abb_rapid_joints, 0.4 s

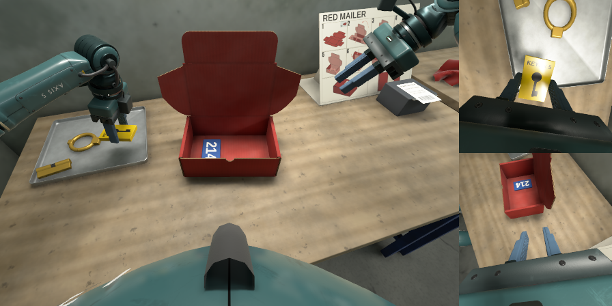R joints 71 44 -42 68 98 -98 -70, 567 -266 1003, 8 62 -78, 99 0 10, 30. L joints 73 41 -70 79 -114 101 -59, 548 301 870, 2 18 -98, 100 -4 1, 54. Torso joints 339. Base. Head 0 48. Camera 108 0 1265, 67 0 -74, 0 -100 0
T_ROB_R: MoveAbsJ [70.6,43.8,-42.3,67.8,98.3,-97.7,-69.7], vmax, fine, tool0;
T_ROB_R: g_MoveTo 30.5;
T_ROB_L: MoveAbsJ [72.9,41.0,-69.8,78.9,-113.7,100.7,-59.0], vmax, fine, tool0;
T_ROB_L: g_MoveTo 54.4;
Set_torso [339.2];
Set_base [0.0,0.0,0.0];
Set_head [0.0,47.9];

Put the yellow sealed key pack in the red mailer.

T_ROB_L: MoveAbsJ [74.1,43.6,-70.4,85.9,-112.1,100.4,-72.1], vmax, fine, tool0;
T_ROB_L: g_MoveTo 52.0;
Set_base [0.1,0.0,0.0];
